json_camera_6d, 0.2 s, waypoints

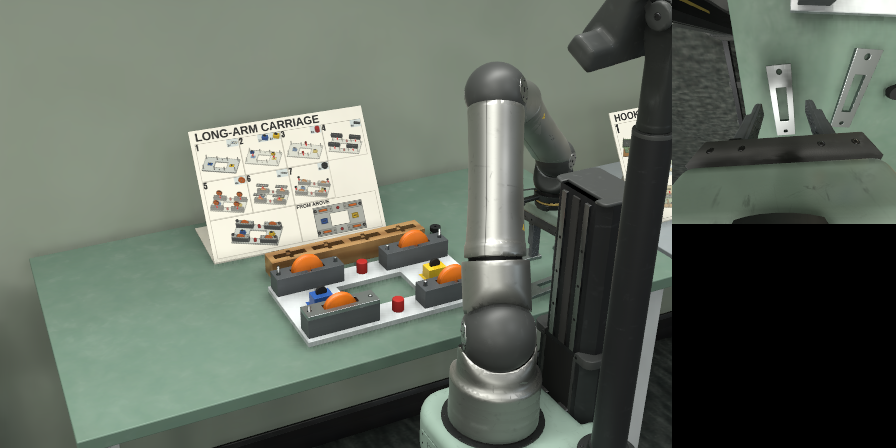R 432 69 1821, 2 90 44, -50 -37 78, 60. Base. Camera 959, -3 -89 -45
{"arm": {"position": [0.432, 0.069, 1.821], "rotation": [-0.863, 0.240, -0.445, -0.505, -0.374, 0.778], "gripper": 0.060}, "base": [0.000, 0.000, 0.000]}

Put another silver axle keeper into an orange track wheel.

{"arm": {"position": [0.452, 0.083, 1.835], "rotation": [-0.860, 0.249, -0.446, -0.510, -0.372, 0.775], "gripper": 0.060}, "base": [0.000, 0.000, 0.000]}
